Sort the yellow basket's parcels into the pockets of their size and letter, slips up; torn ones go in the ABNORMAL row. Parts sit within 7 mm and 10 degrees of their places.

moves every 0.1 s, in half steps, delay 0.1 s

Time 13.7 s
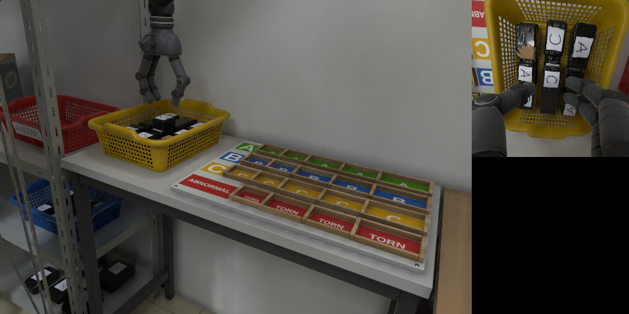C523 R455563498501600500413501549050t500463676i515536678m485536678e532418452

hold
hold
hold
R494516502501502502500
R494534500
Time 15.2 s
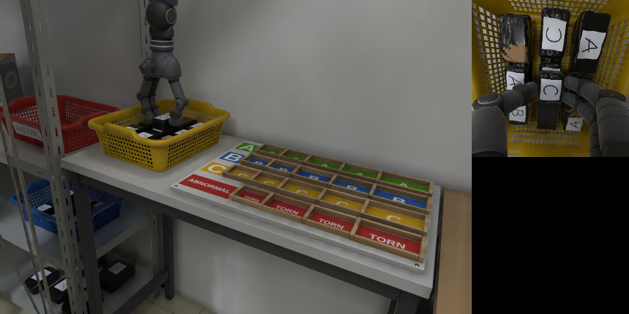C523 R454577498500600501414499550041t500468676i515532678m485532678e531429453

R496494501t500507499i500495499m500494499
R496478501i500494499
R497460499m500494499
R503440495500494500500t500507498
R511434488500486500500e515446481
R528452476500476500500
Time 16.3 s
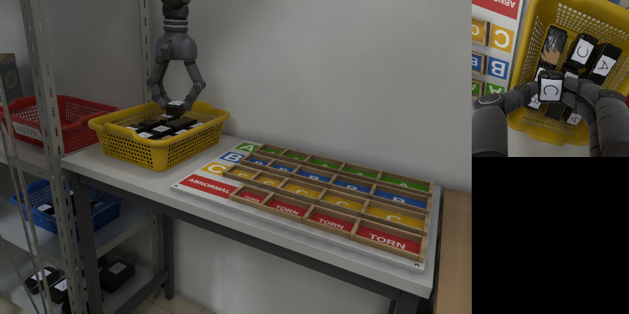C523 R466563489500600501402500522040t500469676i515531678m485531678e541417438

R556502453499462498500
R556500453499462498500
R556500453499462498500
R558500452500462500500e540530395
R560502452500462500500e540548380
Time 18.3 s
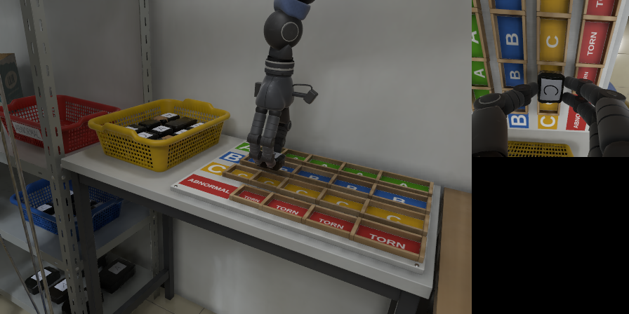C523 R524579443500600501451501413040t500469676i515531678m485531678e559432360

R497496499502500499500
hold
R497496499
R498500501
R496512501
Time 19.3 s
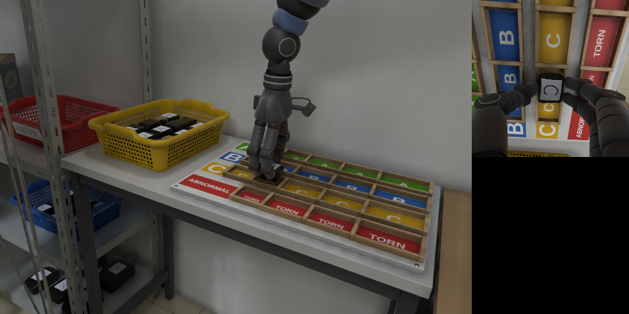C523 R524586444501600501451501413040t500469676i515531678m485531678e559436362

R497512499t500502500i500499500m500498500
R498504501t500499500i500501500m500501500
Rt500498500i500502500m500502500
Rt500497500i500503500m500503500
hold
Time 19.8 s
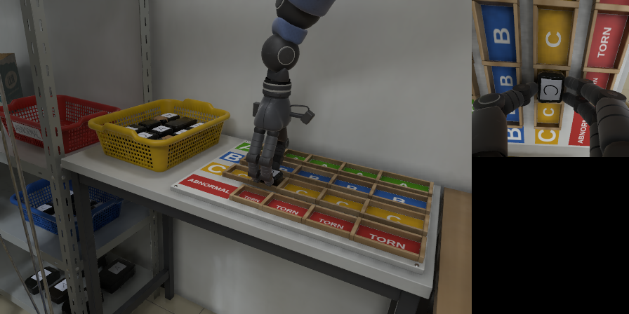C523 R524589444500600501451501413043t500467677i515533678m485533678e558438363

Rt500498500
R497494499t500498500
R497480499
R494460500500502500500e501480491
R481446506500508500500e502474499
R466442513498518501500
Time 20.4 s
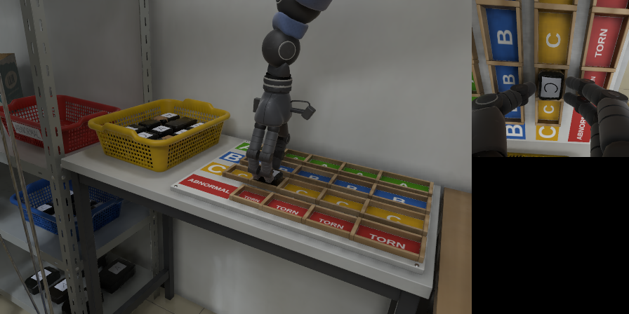C523 R524585444500600501451501413048t500464677i515535678m485535678e559436362

R450452522498528501500
R439466527500534500500
R429474529500538500500
R430476530500538500500
R431478528498538501500e499500557
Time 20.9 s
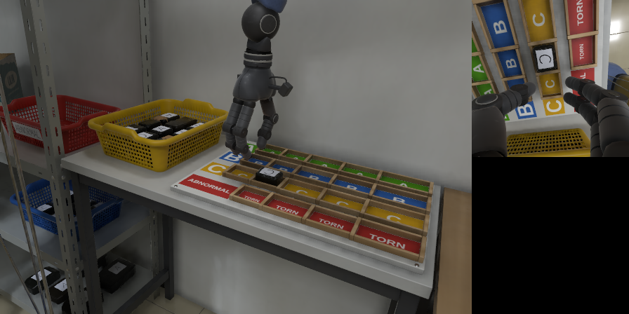C523 R511575449500600501431501428048t500464677i515535678m485535678e559433368

R432478530500538500500
R432478530500538500500
R429478529500540500500
R429482529498540501500
R431486528500538500500e490512562
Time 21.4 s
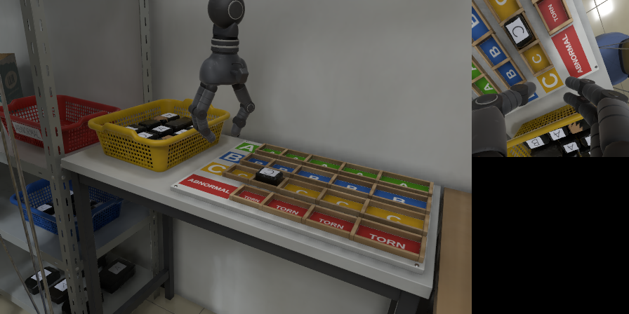C523 R494570457500600501410501456048t500464677i515535678m485535678e558435385

R431490528500538500500e490510562
R431494528500538500500e485516566
R429498529501538502500e482516564
R429500529501538502500
R432498530500538500500
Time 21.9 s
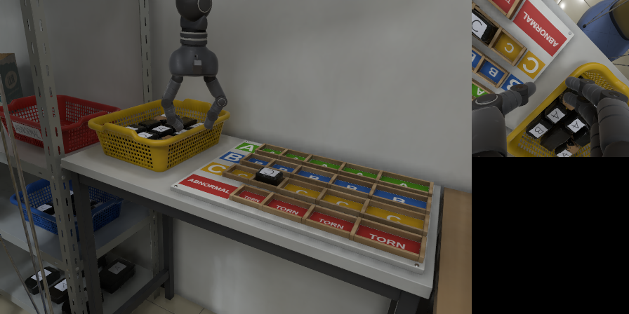C523 R476568464500600501401500490048t500464677i515535678m485535678e554438404

R431500528500538500500
R429500529500540500500
R431500528500540500500
R432500530500538500500e469518567
R431500528500538500500e468516565
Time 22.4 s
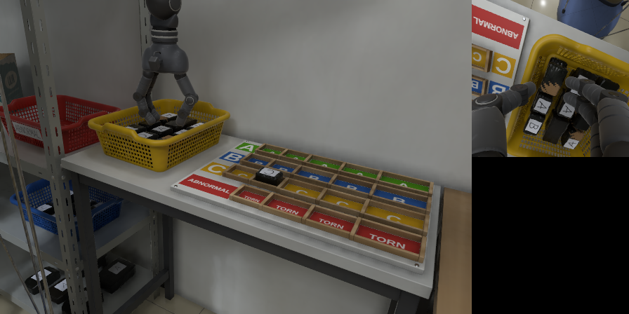C523 R459568472500600501403500525048t500464677i515535678m485535678e547444423

R435500527500534500500e470516558
R442500522500530500500e470500558
R457498518500524500500e476482550
R473496513500516500500e486476534
R485498505500508500500e495490512
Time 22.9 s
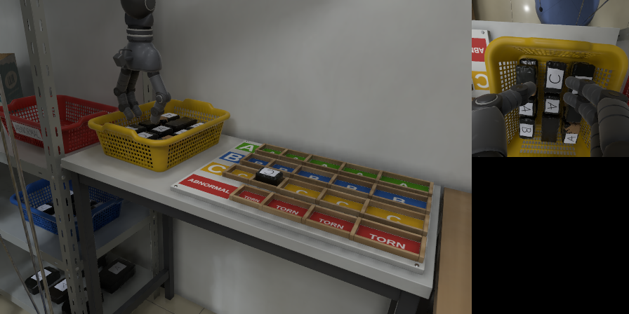C523 R444569479500600501414500552048t500464677i515535678m485535678e537445441

Re502498499
hold
hold
R498514501
R498530501
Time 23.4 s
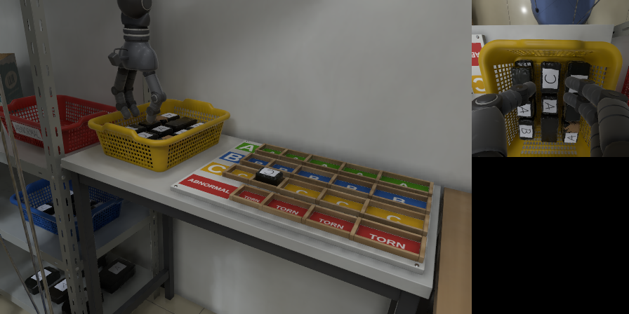C523 R443569479500600501416500555048t500464677i515535678m485535678e536444443

R497540499
R497542499
R497540497e500526492
R497532499
R498526501
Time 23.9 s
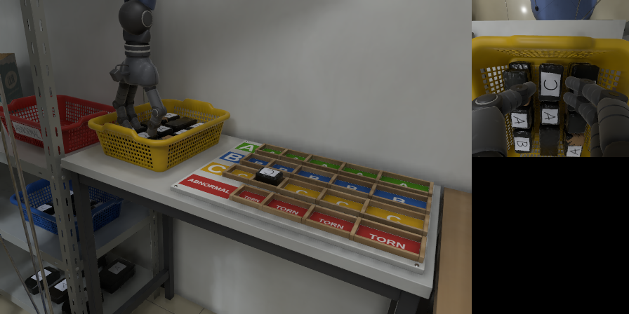C523 R443579479500600500416500555048t500464677i515535678m485535678e535451443

R497522499t500505500i500496500m500496500
R497512499t500512500i500488500m500488500
Rt500503499i500498499m500498499
Rt500504498i500497499m500497499
Rt500507497i500496498m500495498
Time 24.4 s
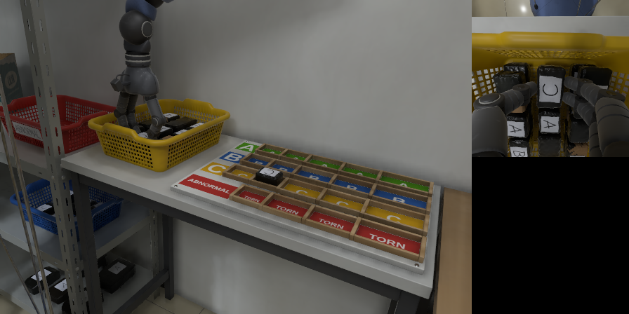C523 R443583479500600501416500555044t500466678i515532679m485533679e534454442

hold
Rt500508498i500494499m500493499
R497496499
R497482499
R498462501500498500500
R498434501500494500500
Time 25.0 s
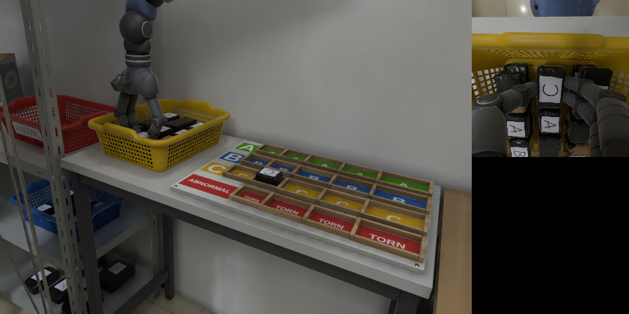C523 R443583479500600501416500555043t500466676i515533678m485533678e535453442

R503418497500488500500e516436497
R521424487500478500500
R545442477500468500500
R571466465500462500500
R585484457497462499500
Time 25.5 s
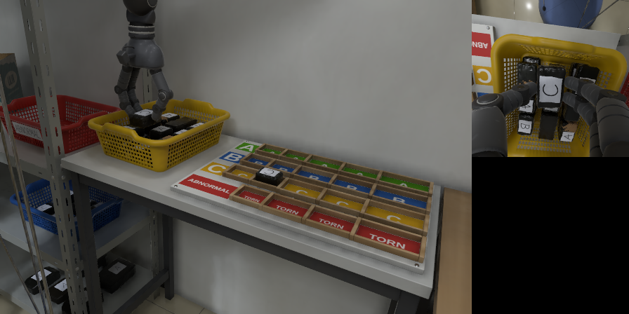C523 R448566477500600502409499541043t500466676i515532678m485533678e540440437

R592496452497462499500e552472393
R594500454500462500500e547472384
R596500453500464500500
R596500453499464498500
R596502451499464498500
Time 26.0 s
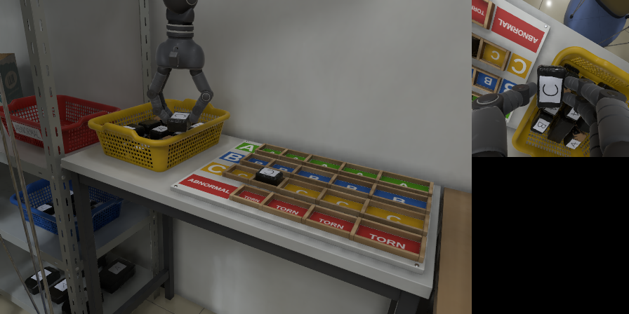C523 R472565465499600501400499508043t500466676i515532678m485533678e553432409

R596504453499464498500e525484381
R598506452499464498500e520484383
R596508453499464498500e516484386
R596510451500464500500e510488386
R596508453502462499500e504486392
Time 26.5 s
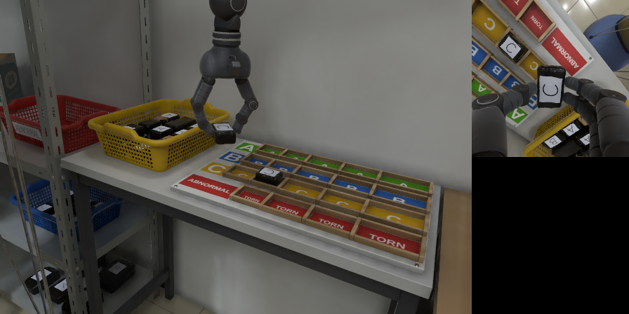C523 R499567452500600500403500475043t500466676i515532678m485533678e559428379

R598510452499462498500
R596510453499464498500e497506398
R596510453499464498500e493516397
R598510450501462497500
R596510451501462497500
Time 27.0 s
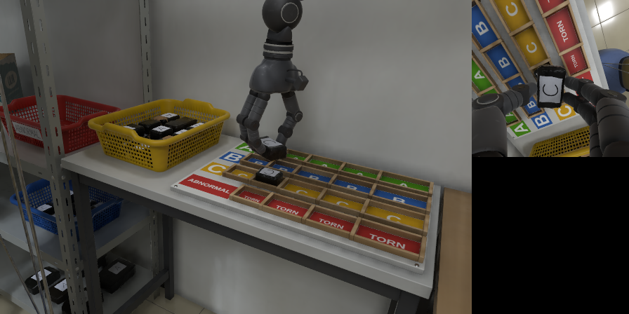C523 R525570440500600500417500445043t500466676i515532678m485533678e558428353

R596510453499464498500
R596508453499464498500e490494447
R595510455499464498500e491492452
R585514458501468497500e490506461
R572520463499472498500e491518465
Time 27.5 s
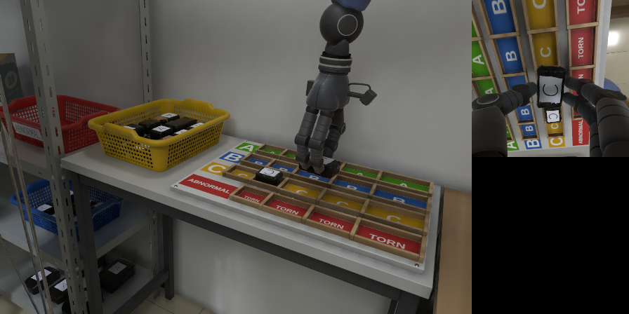C523 R551573428500600500440500420043t500466676i515532678m485533678e556427336

R547524475499482498500e495522483
R518526490499492498500e500514500
R502516499
hold
hold
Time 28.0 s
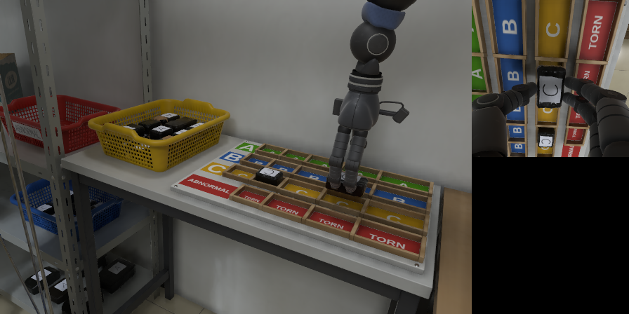C523 R562580422500600500452500413043t500466676i515532678m485533678e555430333

hold
R497510497
R497524499502500499500
R497530499
R498526501
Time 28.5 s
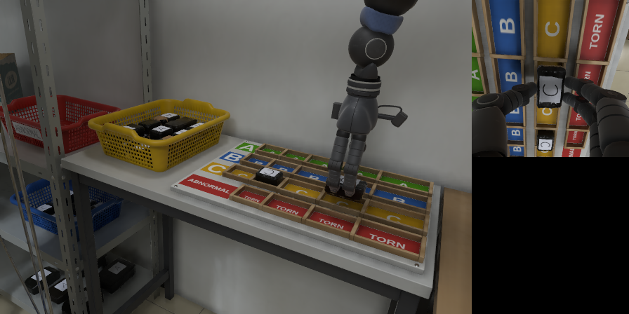C523 R562583422501600500451501413043t500466676i515532678m485533678e555432334

R497522499
R498518501500500500500t500506499i500495499m500495499
R498510501t500502500i500498500m500498500
Rt500499500i500501500m500501500
R497498499t500498500i500502500m500502500
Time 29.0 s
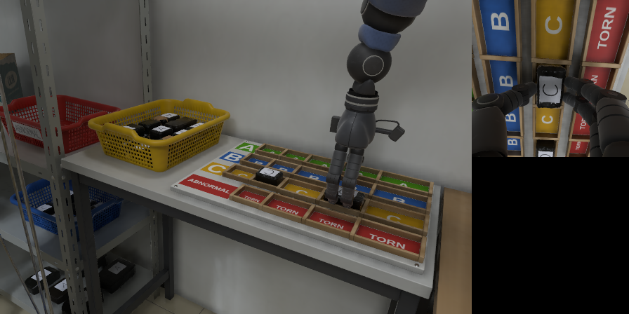C523 R562589422500600501451501413044t500466677i515533678m485533678e555434336

Rt500497500i500504500m500504500
hold
hold
R496478501
R494460502500502500500t500503500i500497500m500497500
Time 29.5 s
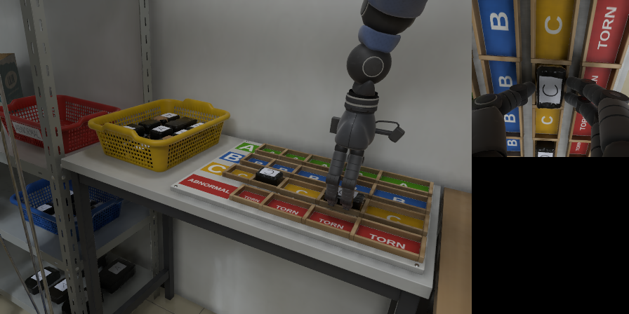C523 R562589422500600501451501413051t500463677i515536678m485537679e555434336

R480446510500508500500t500503499m500497499
R459444523500514500500t500502500
R436454543500524500500t500503500i500498500m500497500e507490521
R417470556500534500500t500500501i500499500m500499500e511498547
R408480562498538501500e512508559
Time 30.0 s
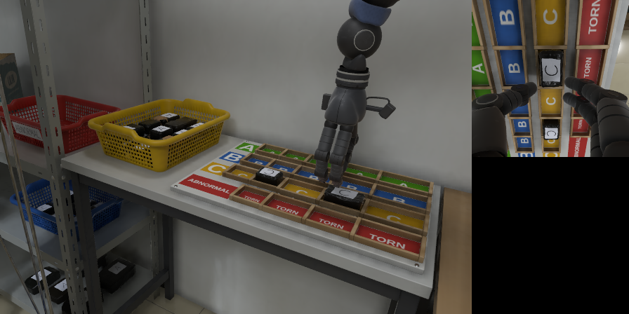C523 R555578427501600501443501418045t500466676i515534678m485534678e555431335

R407482563499538503500t500499500e511512562
R405482559501538502500e510508564
R407482559500538500500
R405482559500538500500
R408484560500538500500
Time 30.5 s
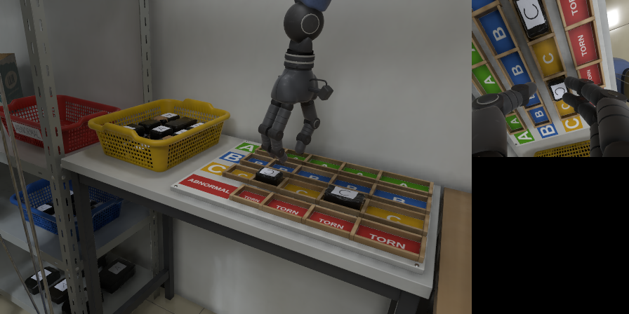C523 R531573443501600501418501442045t500465677i515533678m485533678e558433352

R406482561501538502500e503510583
R406482561501538502500
R408482560500538500500
R408484560500538500500
R406486561500538500500e489518598
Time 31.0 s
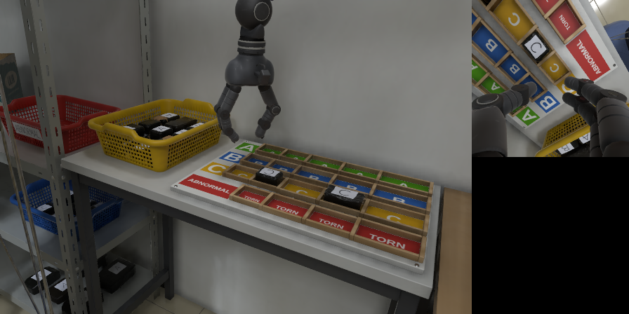C523 R508570459501600501404501473045t500465677i515533678m485533678e559436375

R406490561501538502500e484514602
R408492560501538502500
R407494559500538500500
R405498559500538500500
R408500560500536500500e465522601
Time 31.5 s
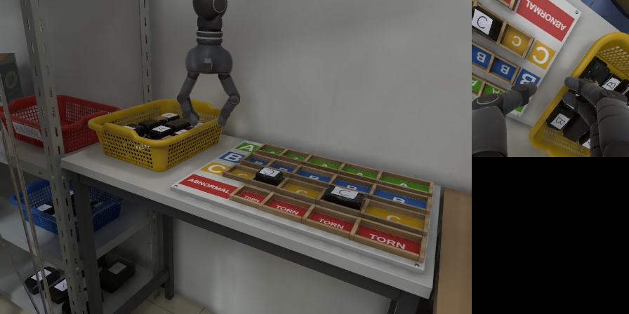C523 R484568475501600501400501508045t500465677i515533678m485533678e554441403

R408500560500538500500e461514602
R409500558500538500500e455490611
R414502554501534502500e454488600
R425500549500530500500
R444498534500522500500
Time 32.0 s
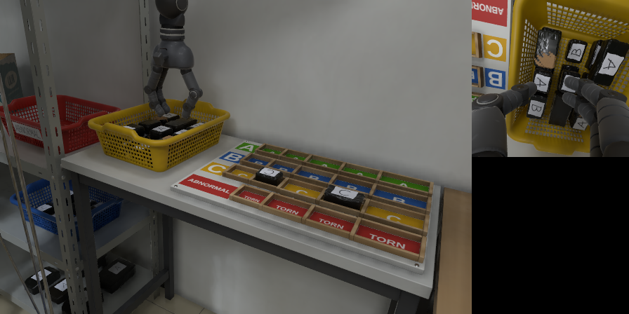C523 R461568490501600501408500540045t500465677i515533678m485533678e542442433

R463498522500514500500
R482498510501508502500
hold
hold
hold
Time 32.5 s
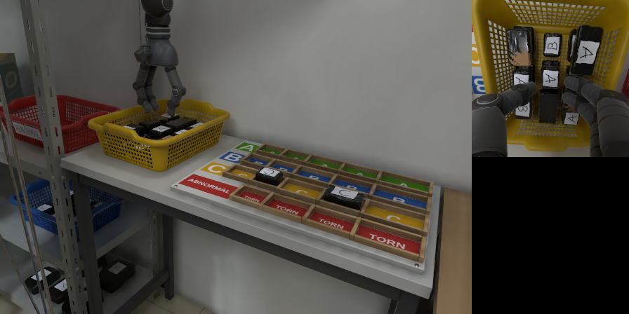C523 R452569496500600501414500551045t500465677i515533678m485533678e537445441

R496514501
R496530499
R497540497
R497542499502498499500
R498538501e497522497
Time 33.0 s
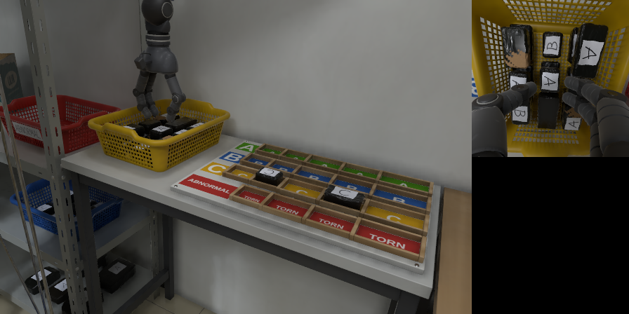C523 R452574496500600500414500551045t500465677i515533678m485533678e536449441

R497534499
R497526499
R496520499t500504500i500496500m500496500
R498512501t500505500i500490500m500490500
Rt500505500i500495500m500496500
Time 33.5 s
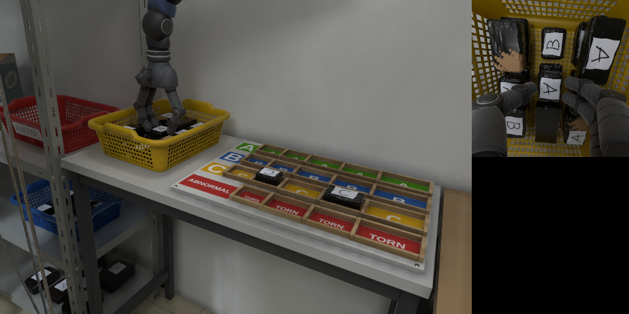C523 R452583496500600501413499550044t500466677i515532678m485532678e535454441

Rt500502500i500500499m500500499
Rt500506498i500499499m500499499
R497500499t500509497i500495498m500496498
Rm500494499
R497496499i500494499
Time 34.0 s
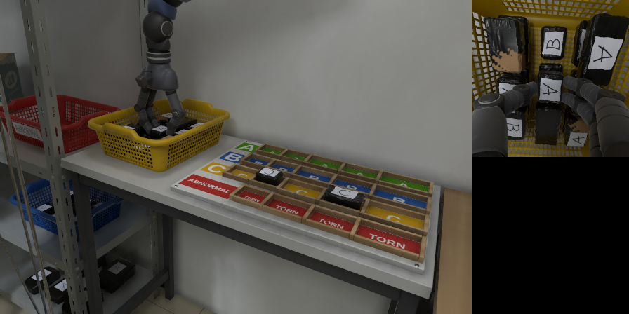C523 R452584496500600501414499550040t500468676i515530678m485531678e535454441

R497480499
R497458499
R498432501500494500500
R502416499500486500500e514440498
R520424496499476498500
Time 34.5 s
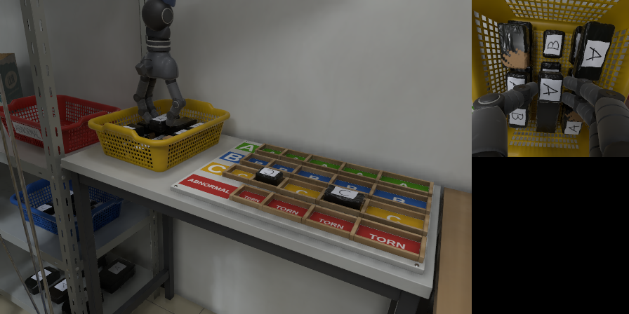C523 R452574496500600502412499548040t500468676i515531678m485531678e537450440

R539444492497466499500
R559470488497462499500
R571484486499462498500
R579494484499462498500e536476436
R581498483499460498500e533476437
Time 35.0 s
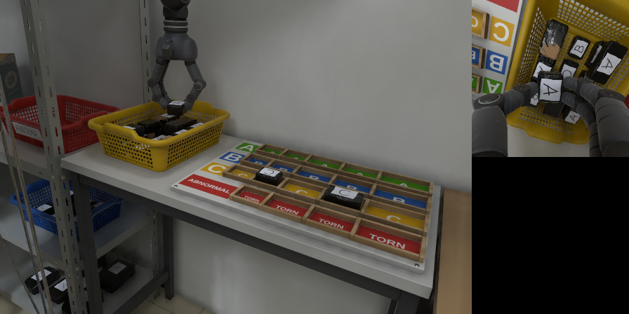C523 R466564493501600501402501519040t500468676i515531678m485531678e543438432

R581500483499460498500e532478435
R579500486499462498500e530480436
R581500485499462498500e526482437
R581500483499462498500e526484435
R583500482499462498500e523484438
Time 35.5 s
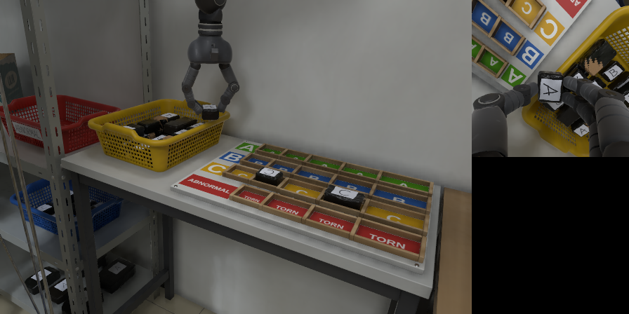C523 R488565489501600501401502483040t500468676i515531678m485531678e551432417

R583502484501460497500e519484441
R581504485501460497500
R579508484499462498500
R581512483499462498500
R583514484501460497500
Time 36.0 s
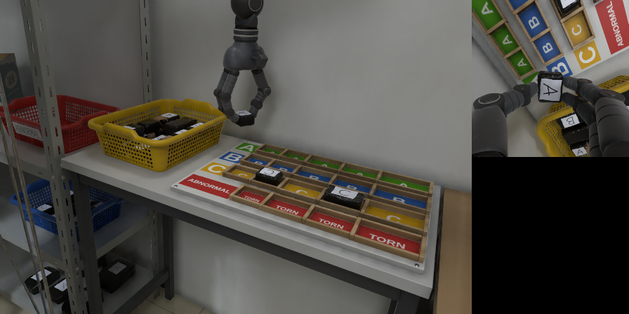C523 R510567484502600501413502450040t500468676i515531678m485531678e555428402

R581516483501462497500e510492457
R581516483501462497500
R581516483501462497500
R579520484501462497500
R577522491501464497500
